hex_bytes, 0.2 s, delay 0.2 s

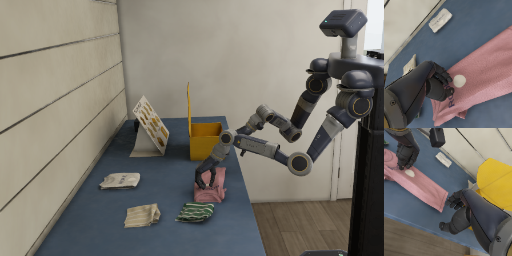R 178 630 1666, -14 99 1, -99 -14 9, 50, tips 15 15 125, 21 79 126, 4 80 126, -13 80 121, -28 82 110. L 35 695 1470, 9 100 0, 99 -9 -9, 14, tips 15 -32 124, 21 -61 126, 4 -61 125, -13 -62 122, -28 -64 109. Base. Camera 728, -1 29 96, 100 4 0

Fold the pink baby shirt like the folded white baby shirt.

8008008008008008007B88008008008008008008008008008008008008008008008017FD815800800800D7A8008008008007EB8038007F38008007EC8008007F3800800800800
